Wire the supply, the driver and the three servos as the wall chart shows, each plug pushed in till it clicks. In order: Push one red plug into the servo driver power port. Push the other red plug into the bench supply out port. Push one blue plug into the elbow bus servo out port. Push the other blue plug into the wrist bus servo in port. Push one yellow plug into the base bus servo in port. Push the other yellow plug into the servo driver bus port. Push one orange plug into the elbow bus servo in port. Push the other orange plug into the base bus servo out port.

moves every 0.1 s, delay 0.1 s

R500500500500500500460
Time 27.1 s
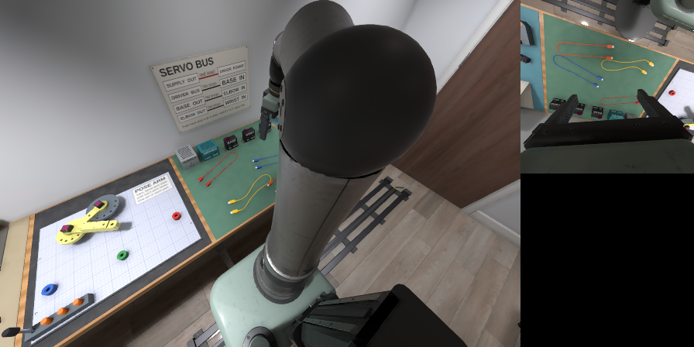C551 R511594370489599505444498417110e515519278

R497501500500494499460
R492503500499486499460
R486506501499476498460
R482508501499467496465
R479508501499460495500
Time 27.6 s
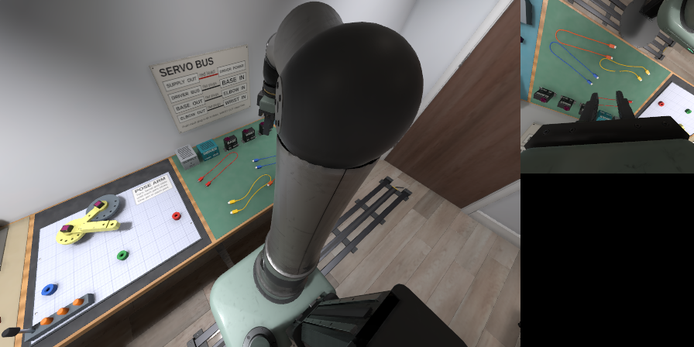C551 R506596371492600501476499403027e515519282

R477509501500457495500
R477509502501456495500
R476509502502455495500
R476510504502455496500
R476510503503455496500
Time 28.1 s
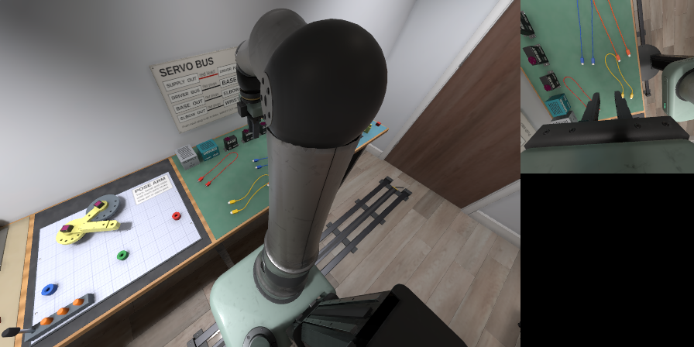C551 R493601372502600500558499418027e512520287

R475509504504455497500
R475509504505456497500
R475510504505456498500
R474509504505455499500
R474509504505455500500
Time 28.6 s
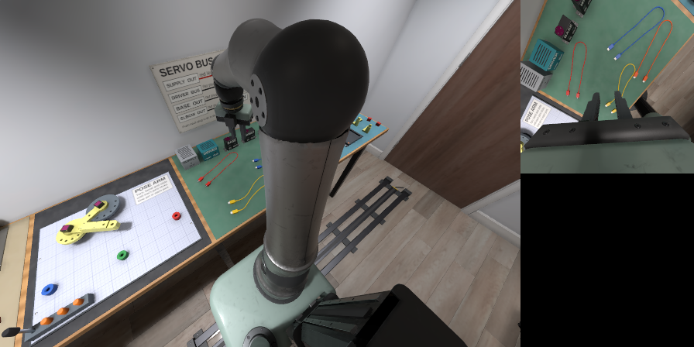C551 R478606375502599512600499491027e510520288

R473509503505455501500
R473509503505455502500
R473509502505455503500
R473509502504456504500
R472509501503456504500
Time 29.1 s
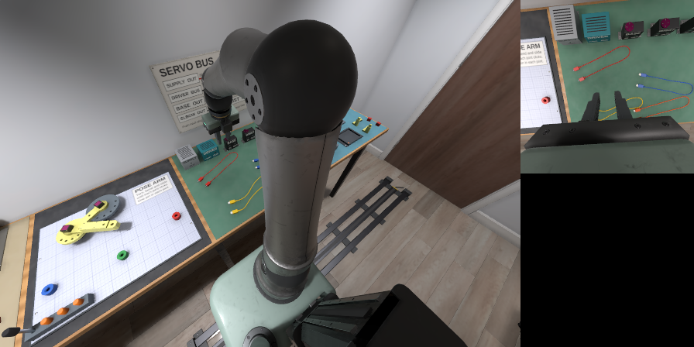C551 R463611376485598515572500570027e508521291

R472509501503455505500
R472509500502454505500
R473509500501455505500
R473510500501455506500e500511533
R474509499500455506500
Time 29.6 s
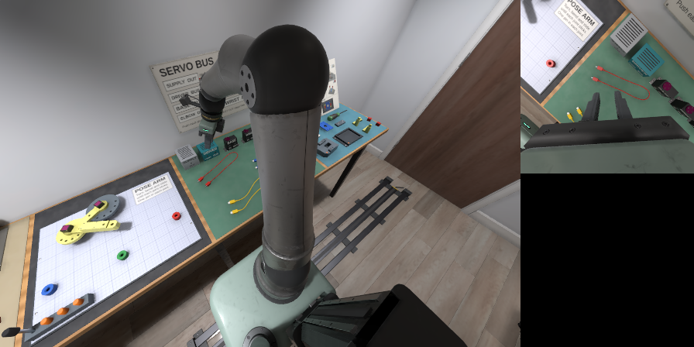C551 R448617376469595498493500600027e507525305

R476509498498455505500
R476509498497457505500
R479508498497460505500
R484506498498467503500
R488505499498476502500
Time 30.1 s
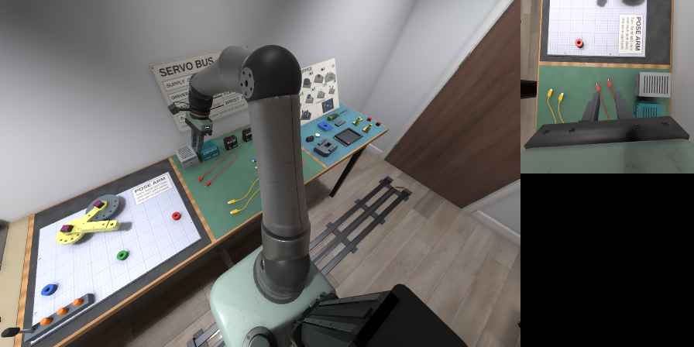C551 R436621375474592470425500567027e504536326

R493503500499486501500
R497502500500494501500
hold
hold
hold
R500501500
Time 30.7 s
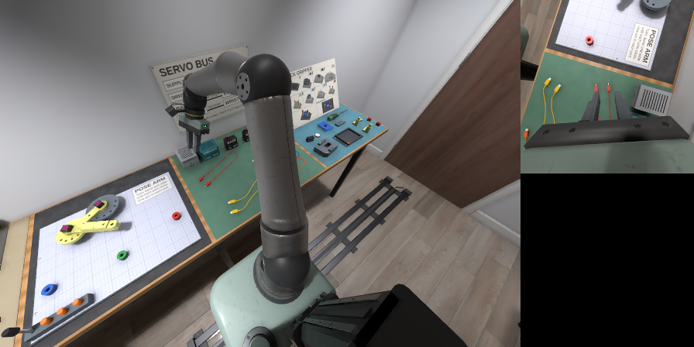C551 R434622375477591466417500556027e502538329

R500507500e500507500
R500514500e500515500
R500520500e500520500
R500524500e500521501
R500526500e499522502
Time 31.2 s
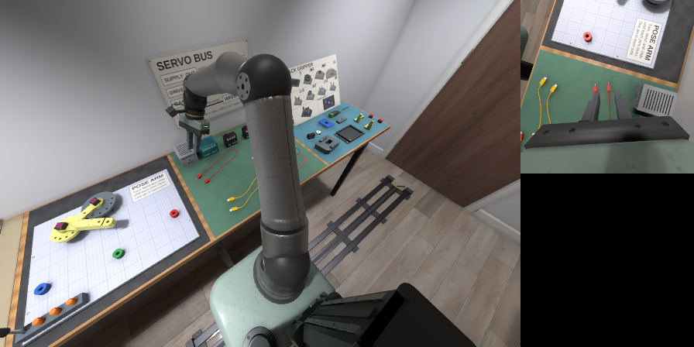C551 R434623375477591466417500556027e502539330

R500522500e500521501
R500520500e500520500
R500519500e500520500
R500519500e500520500
R501520500e500520500
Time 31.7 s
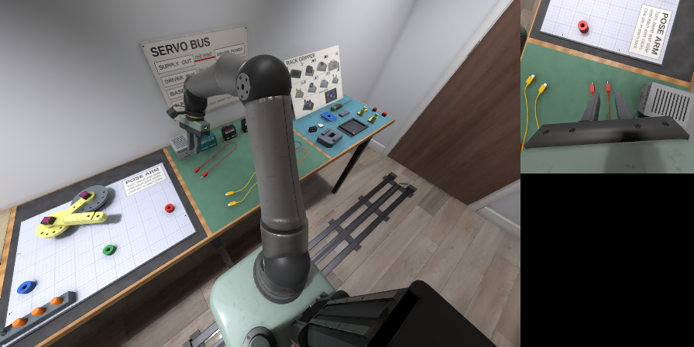C551 R434623375477591466417500556027e502539330

R500520500e500520500
R500520500e499520500
R500519500e500520500
R500518500e500520500
R500515500e500519499
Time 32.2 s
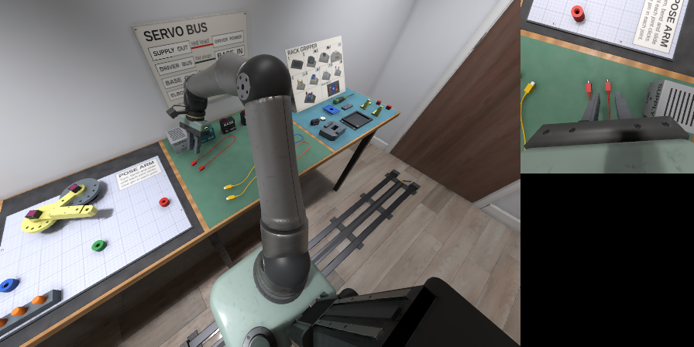C551 R434623375477591466417500556027e502539330

R500509500e500513498
hold
hold
hold
hold
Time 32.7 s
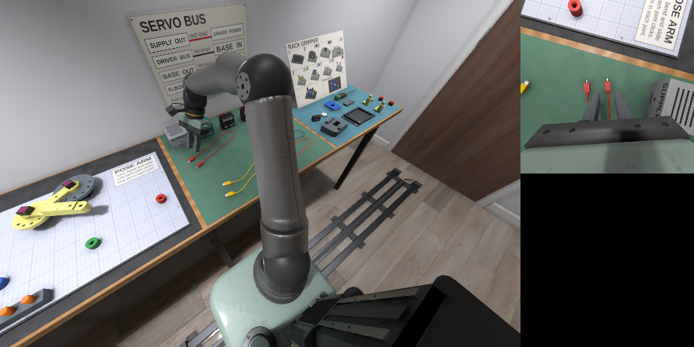C551 R434622375477591466417500556027e502538329

hold
R498506497
R496512495499501499500
R494516494
R495517493500501500500
R496514494
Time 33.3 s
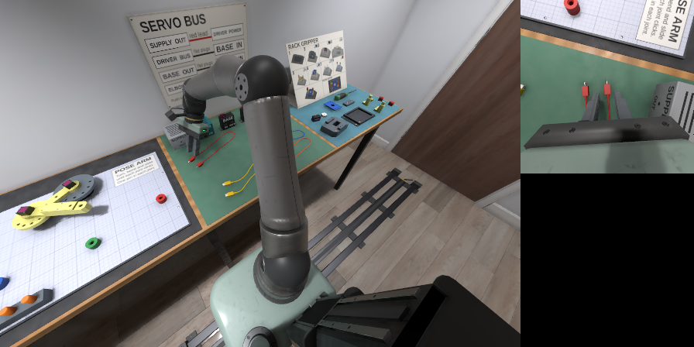C551 R432627373477591466418501557027e501539330

R497511496
R498506498
R499502499
hold
hold
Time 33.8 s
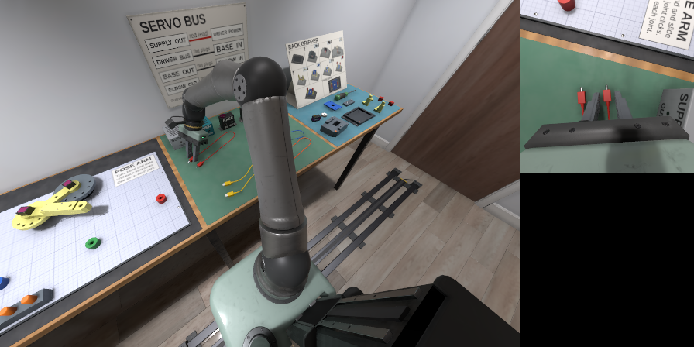C551 R431631372477591466418500557027e500540331

R500500500500500500473
hold
hold
hold
R500498500500501500500
R500489501500505500500
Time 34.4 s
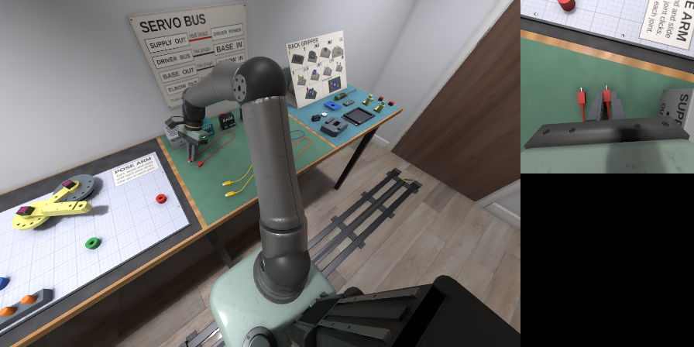C551 R431631372477591466418500557013e501540331

R501480503500510500500
R504478507500516500500
R505482511500522500500
R504489511500527500500
R503495509500529500500
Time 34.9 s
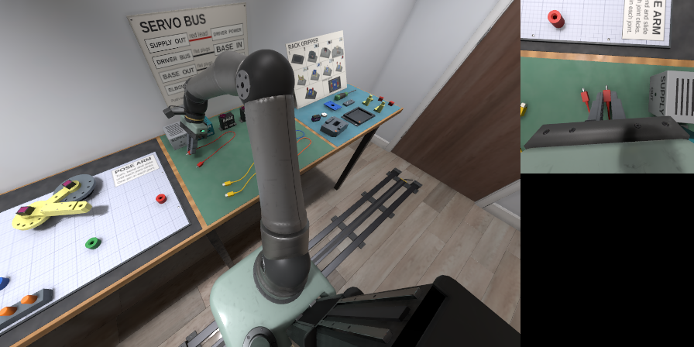C551 R433622375468591475439500579013e503534323

R503497509500530500500
R504498510500530500500
R505499511500530500500
R505500511500530500500
R506500511501530500500
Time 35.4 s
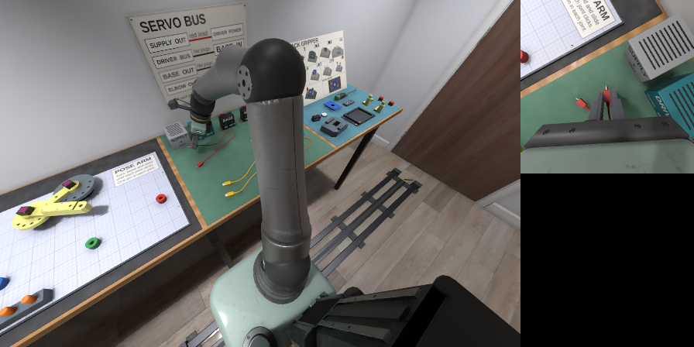C551 R435620381459591496492501600013e504529314

R506500512501530500500
R506501511500531500500
R506502511500531500500
R506501510500530500500
R505502510500530500500
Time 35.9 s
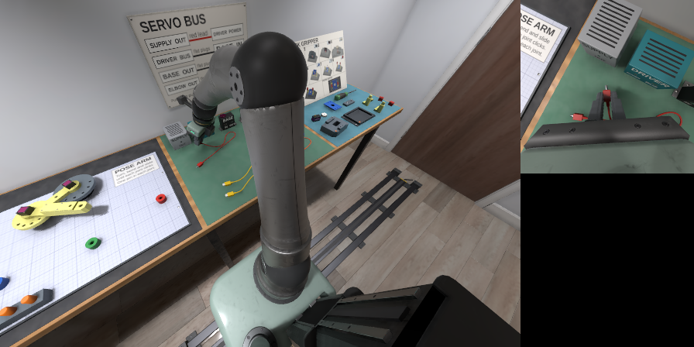C551 R438621387464591520549501587013e501526306

R505502511500527500500
R505503512500523500500
R502508516500517499500
R497510516500510499500
R497507510500505500500
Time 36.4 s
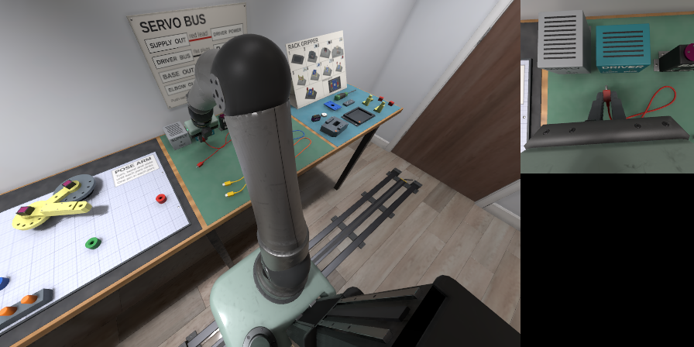C551 R440624394475591533581500559013e495528307

R500502503
hold
hold
R498500503
R496500505
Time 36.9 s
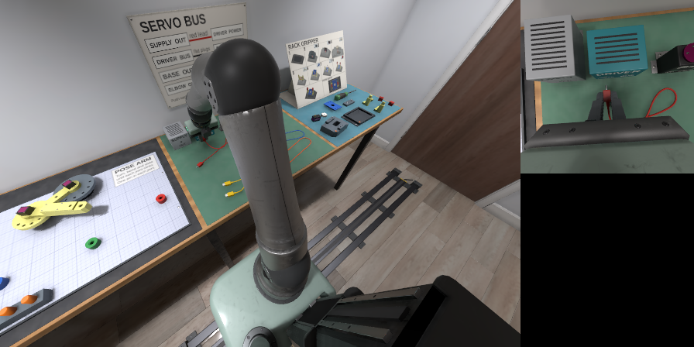C551 R440625396476591534582500557013e494528308

R495500506
R496499506
R496500506
R496501505
R496500506
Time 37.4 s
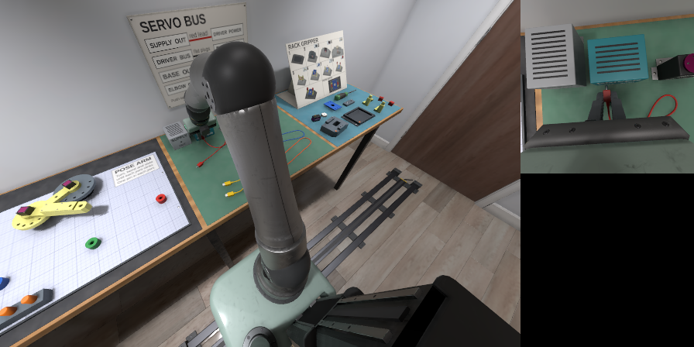C551 R437625399476591533582501557013e493530311

R495500507
R494500508
R494500508
R495501507
hold
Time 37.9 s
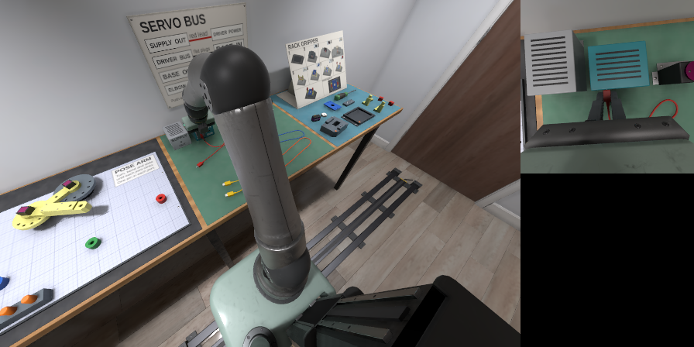C551 R436625401477592532582501557013e491531313

hold
R498500503
R499500501
R500500500
R501500499
hold
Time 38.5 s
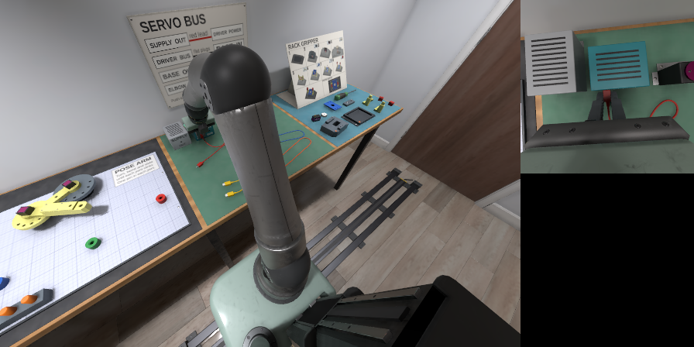C551 R436625401476591534582500557013e492530312

hold
R501500499500500500514
hold
hold
hold
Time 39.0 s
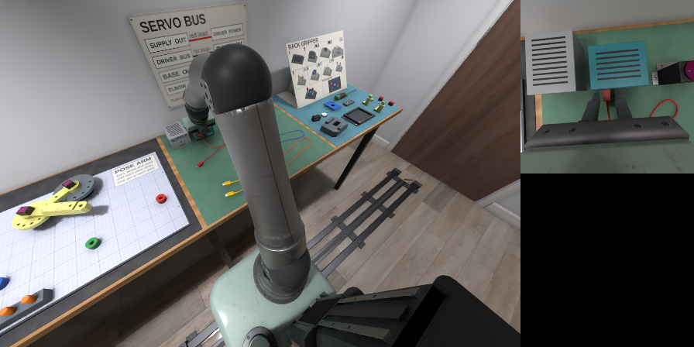C551 R436625401476591534582501557027e492530312

R502495497500499500500
R504484491500497500500
R506479485500491500500
R506484481500483500500
R504491482500475500500
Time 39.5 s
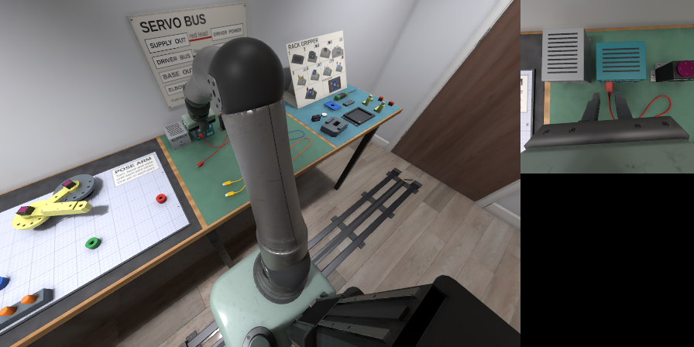C551 R438618395471591530573500568027e498527307

R501495483499468499500
R501498485499465500500
R501500483500464500500
R502501481500464500500
R502502480500464500500
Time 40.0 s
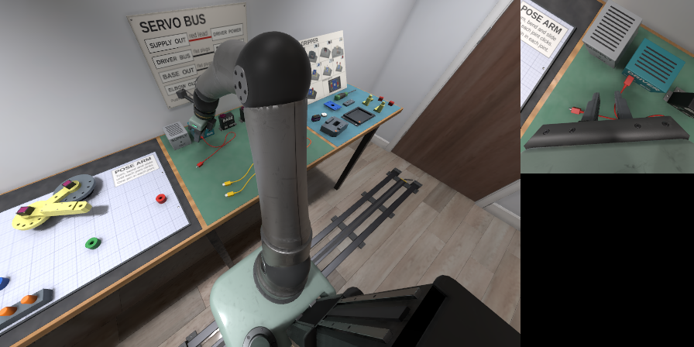C551 R439616385459591507517500599027e505527310

R504502480500464500500
R504502479500464500500
R504502481499464500500
R504502484499464500500
R504503487500465500500
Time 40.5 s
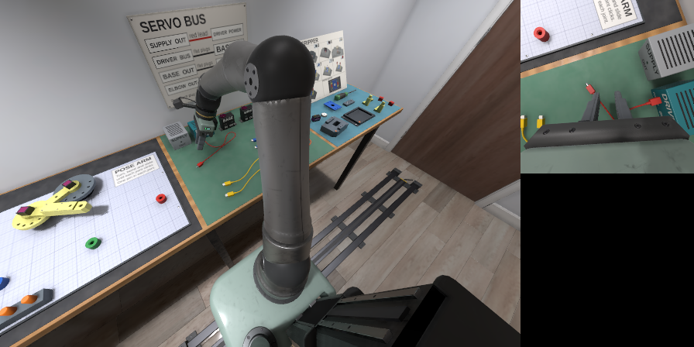C551 R441618374465591479450501586027e507530316

R504503488500468500500
R504507489500474500500
R503514488500482500500
R502514490500490500500
R501507495500496500500
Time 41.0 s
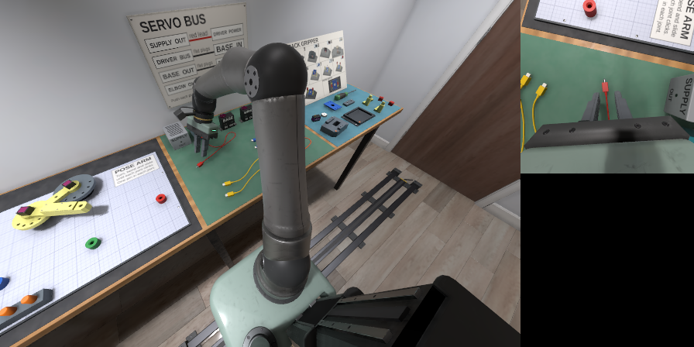C551 R443622368476591466418500558027e506533322

hold
hold
hold
R499505498
R498510496
R496513495
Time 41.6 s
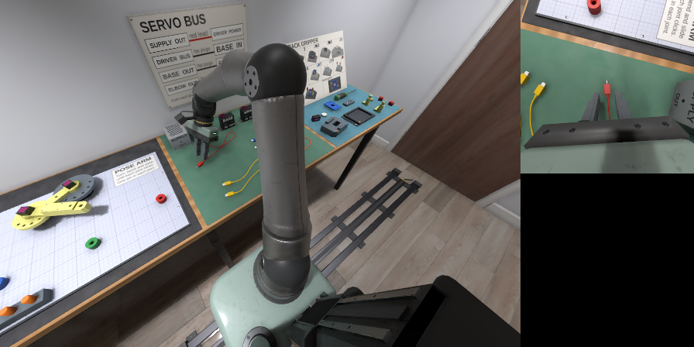C551 R443625367477591466418500557027e506533322

R496514495
R497513495
R498509496
R498505498
hold
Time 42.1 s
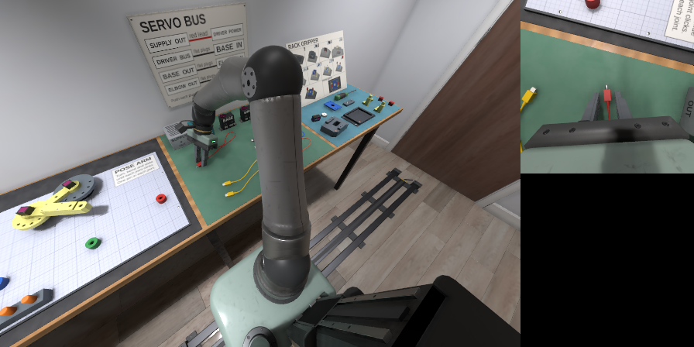C551 R441631365477591466418500557027e505534324

R500500500
hold
R500500500500500500473
hold
hold
hold
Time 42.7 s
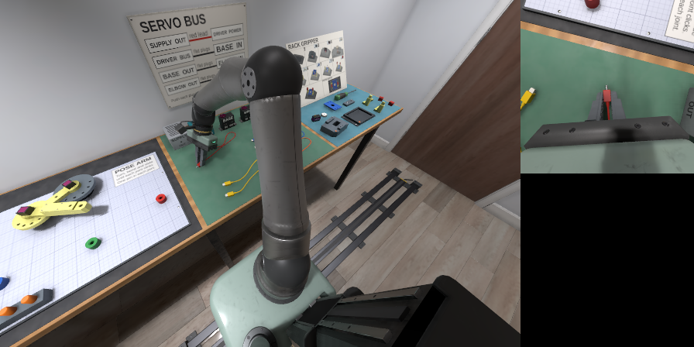C551 R441631365477591466418500557013e505534324

R500498500500501500500
R499488501500505500500
R497479502500510500500
R493478504500518500500
R490482506500524500500
R491489505500528500500
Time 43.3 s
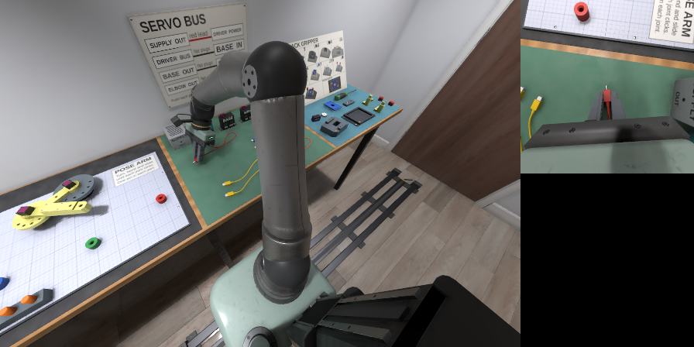C551 R439623366470591472432500573013e506530317

R492495505500530500500
R492497506500531500500
R492499507500531500500
R492499506500531500500
R493500507500531500500
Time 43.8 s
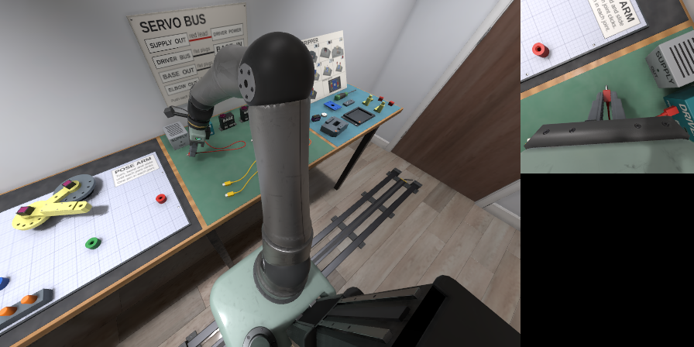C551 R434620370460591493483501599013e505526307

R493500507500531500500
R492501507501531500500
R493501507501531500500
R494501508500532500500
R495501508500532500500
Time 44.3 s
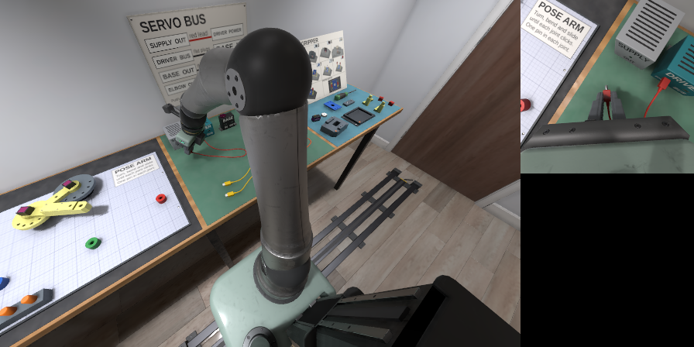C551 R430621374462591517542500591013e501524300

R494502507500530500500
R490504511500526500500
R486506516500521500500
R485508518500514500500
R487508516500508500500
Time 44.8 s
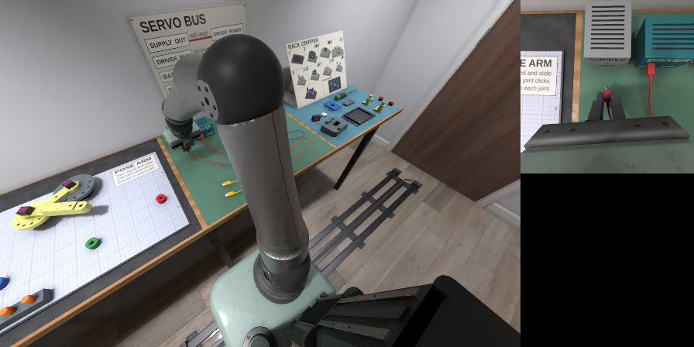C551 R425623380475591532579500561013e491527302

R493505510
R498501503
hold
hold
R498500502
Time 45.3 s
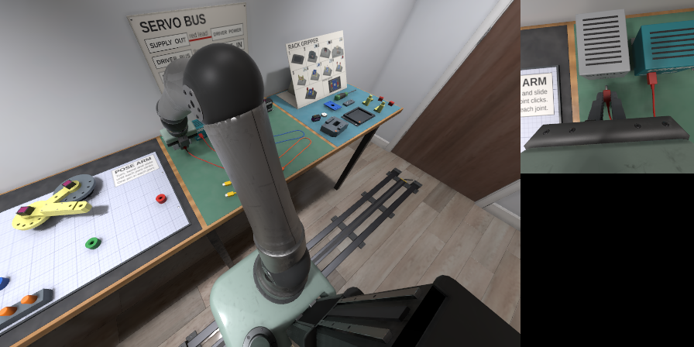C551 R422625384476591534582500557013e489528304

R496500505
R496500506
R496500506
R496500506
R496500506
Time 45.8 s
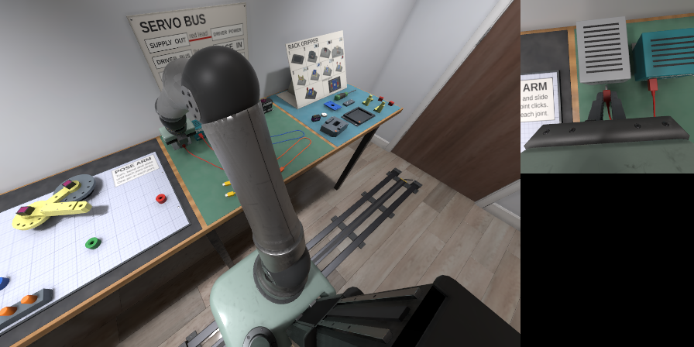C551 R420625387476591533582500557013e487530307

R496499506
R495500507
R494500508501500501500
R494500508
R495500507
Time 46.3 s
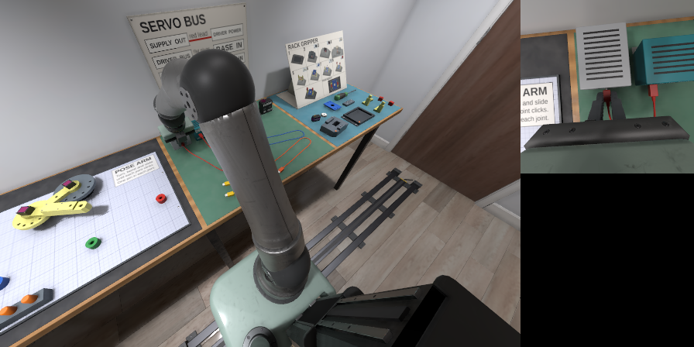C551 R419625389477592533582501557013e486531309

hold
R499500502
R500500500
hold
hold
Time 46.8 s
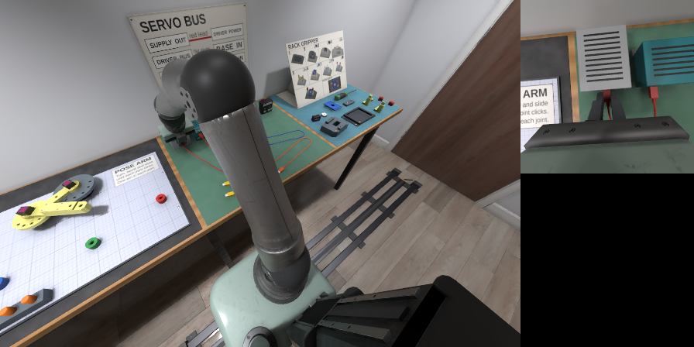C551 R419625389476591534582501557013e486531308

R500500500500500500514
hold
hold
hold
R501498499
R504490496500499500500
